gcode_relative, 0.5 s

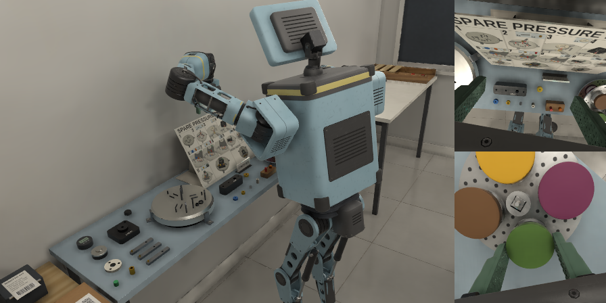R 546 -538 107, -4 -9 -100, -91 42 0, 57. L 471 200 337, 0 0 -100, 14 -99 0, 110. Base. Camera -953 1033 895, 76 -49 -43, -57 -82 -7

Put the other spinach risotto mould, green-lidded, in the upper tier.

T1 G91 G1 X-0.2 Y-0.6 Z-0.1 A0.0 B0.0 C0.0 S71.9
